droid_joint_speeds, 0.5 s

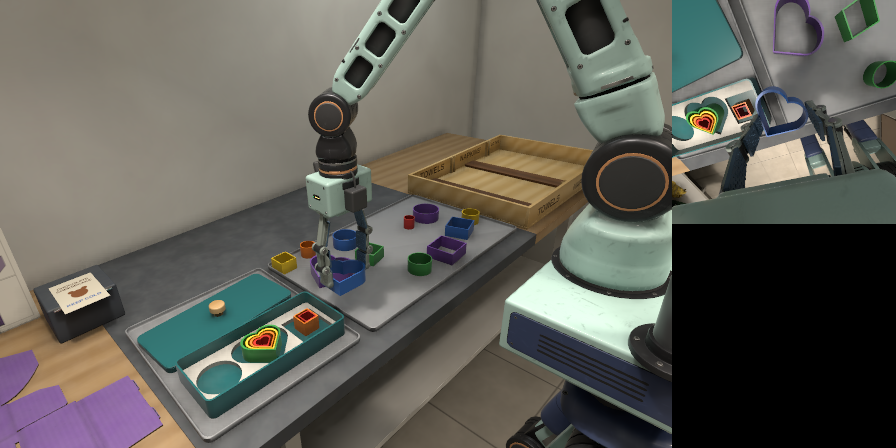R joints -12 23 14 120 -10 38 37, 399 164 105, -1 -1 -100, -7 -100 1, 73. Torso joints 401. Base. Camera -110 632 535, 67 -60 -44, -68 -73 -6

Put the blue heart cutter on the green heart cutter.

[-0.27, 0.45, 0.32, -0.64, -0.33, 0.31, -0.53, 0.54, -0.001, 0.000, 0.000, 0.000]
